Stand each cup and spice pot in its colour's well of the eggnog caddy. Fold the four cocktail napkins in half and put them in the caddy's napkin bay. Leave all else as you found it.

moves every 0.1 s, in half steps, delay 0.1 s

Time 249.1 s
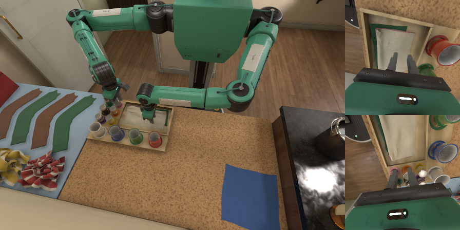C558 R425674377500600500481500402028e380609458 L468690359501600500481500402027e559623345

hold
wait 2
R503496501e501516497 L503492501
R503494501e499514498 L503486501
R502492504 L505474497
R503488501 L510464493500502500500
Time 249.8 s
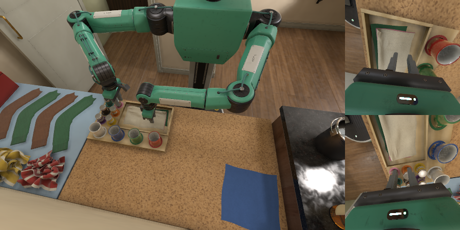C558 R425674377500600500481500402028e380611458 L468688359501600500481500402027e559624344

R511494495501502502500 L519456484
R518496487 L528448471500502500500
R530498474500502500500 L541454456500504500500
R540498463500504500500 L549462445500506500500
R553498450500506500500 L557472439500506500500
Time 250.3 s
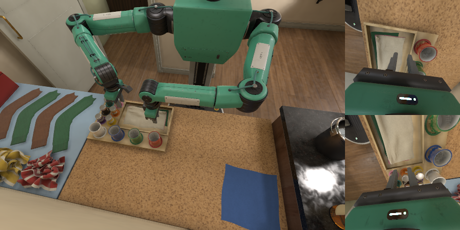C558 R429673373500600500479500402028e380612453 L475676351501600500478500402027e566617340

R562498441500506500504 L560484435500506500504
R565500437500506500500 L562492435500508500500
R567500436500508500500 L562496435500508500500
R569498435497508499500 L560498435500506500500
R567498436497506499500e535512407 L560498435500506500500
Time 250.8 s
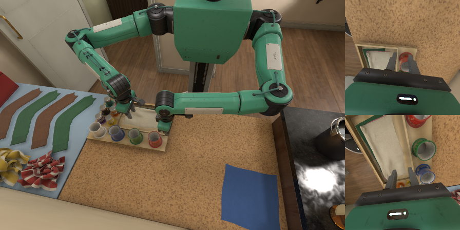C558 R446673356500600501473501404032e384618428 L491673332501600500472500404031e583614335

R568498438500506500500e540508407 L562498435500506500500
R568498438500508500500e542510413 L562498435500506500500
R567500436500508500500e545510418 L560498435500506500500
R567498436500506500500 L560498435499506498500
R567498436500506500500 L561498437499508498500
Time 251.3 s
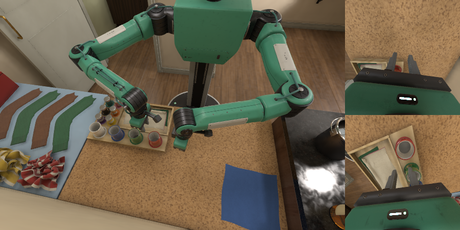C558 R464674338500600501467501406032e395620404 L508673314500600501466501406031e597614333

R566498439497506499500 L561498437500508500500
R568498438497506499500 L562498435500506500500
R567500436500508500500 L560498435498506501500
R565500437500508500500 L560498435498506501500
R566500439498506501500e572498438 L562498435500506500500
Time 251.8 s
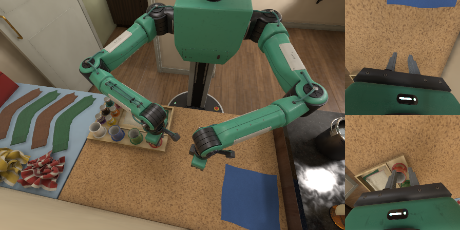C558 R482674320500600501460501408032e412623384 L524673295500600501460501408031e608613333

R568498438497506499500e574494442 L560500435500506500500
R567498436499508498500 L560502435500506500500
R565504437500508500500 L559506438499506498500
R563514438498506501500 L559514438499506498500
R558524445498506501500 L552526446498506501500
